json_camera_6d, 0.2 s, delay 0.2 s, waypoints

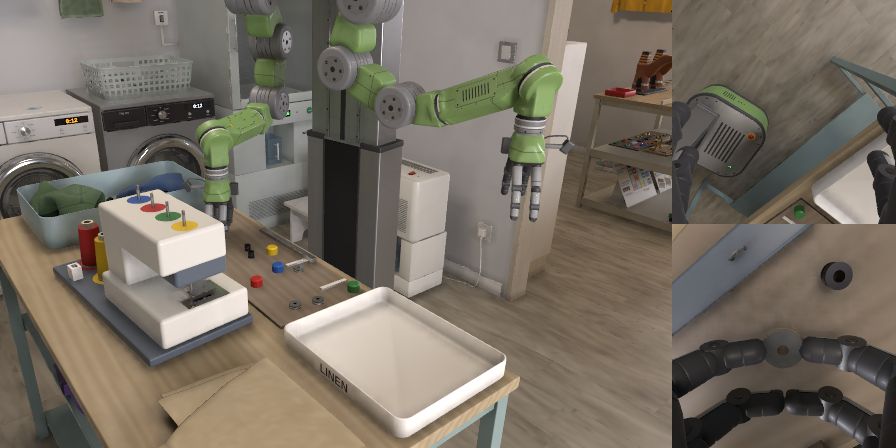R -310 17 1545, -1 92 39, 1 -39 92, 19, tips 18 -18 130, 18 18 130, -18 8 125, -18 -7 125. L 383 -47 1208, -2 92 39, -14 39 -91, 126, tips 18 74 147, 18 -74 147, -18 -74 147, -18 74 147. Base. Camera 1422, 1 -92 -39
{"right": {"position": [-0.310, 0.017, 1.545], "rotation": [-1.000, -0.018, 0.008, 0.014, -0.389, 0.921], "gripper": 0.019, "thumb": [0.018, -0.018, 0.130], "index": [0.018, 0.018, 0.130], "middle": [-0.018, 0.008, 0.125], "ring": [-0.018, -0.007, 0.125]}, "left": {"position": [0.383, -0.047, 1.208], "rotation": [0.990, 0.069, -0.123, -0.140, 0.387, -0.912], "gripper": 0.126, "thumb": [0.018, 0.074, 0.147], "index": [0.018, -0.074, 0.147], "middle": [-0.018, -0.074, 0.147], "ring": [-0.018, 0.074, 0.147]}, "base": [0.000, 0.000, 0.000]}

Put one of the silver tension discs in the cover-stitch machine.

{"right": {"position": [-0.323, -0.043, 1.452], "rotation": [-0.989, -0.065, 0.129, 0.144, -0.386, 0.911], "gripper": 0.005, "thumb": [0.018, -0.010, 0.126], "index": [0.018, 0.005, 0.124], "middle": [-0.018, 0.005, 0.125], "ring": [-0.018, -0.005, 0.125]}, "left": {"position": [0.383, -0.047, 1.207], "rotation": [0.988, 0.076, -0.131, -0.150, 0.384, -0.911], "gripper": 0.126, "thumb": [0.018, 0.074, 0.147], "index": [0.018, -0.074, 0.147], "middle": [-0.018, -0.074, 0.147], "ring": [-0.018, 0.074, 0.147]}, "base": [0.000, 0.000, 0.000]}
